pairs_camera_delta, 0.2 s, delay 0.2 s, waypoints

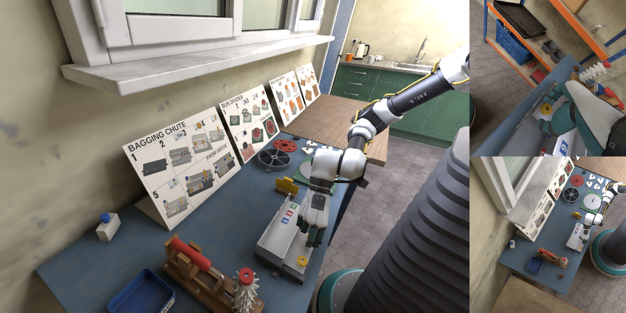R 230 234 630, -4 83 56, -36 51 -78, 37, tips 15 22 124, 23 74 125, 6 73 125, -10 40 61, -22 40 55. Base. Camera 586, 4 -83 -55

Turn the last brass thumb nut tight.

position x=+0 y=-1 z=-2 rotation rx=+1.3 ry=-36.8 rz=-24.9 grip=-1 thumb thumb_x=+0 thumb_y=-1 thumb_z=+0 index index_x=+1 index_y=-1 index_z=+0 middle middle_x=+0 middle_y=+0 middle_z=+0 ring ring_x=+0 ring_y=+0 ring_z=+5 little little_x=+0 little_y=-1 little_z=+4 | base forward=+0 left=+1 turn_left=+0.0
